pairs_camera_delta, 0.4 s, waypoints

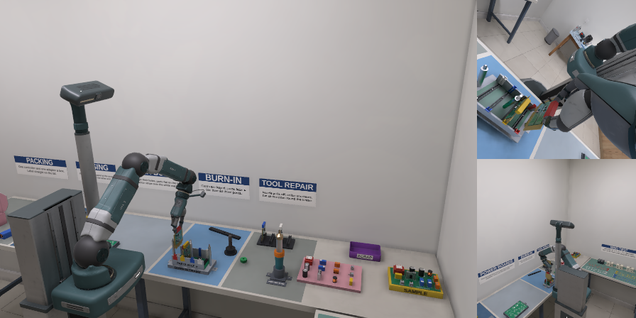R -277 316 1662, -10 94 33, -32 29 -90, 22, tips 15 21 124, 15 70 125, 7 45 63. Base. Camera 969, -3 -96 -29

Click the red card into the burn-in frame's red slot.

position x=+2 y=+14 z=+5 rotation rx=+0.0 ry=+0.0 rz=+0.1 grip=-15 thumb thumb_x=+1 thumb_y=+18 thumb_z=-4 index index_x=+3 index_y=-17 index_z=-4 middle middle_x=+0 middle_y=+0 middle_z=+0 | base forward=+0 left=+0 turn_left=+0.0
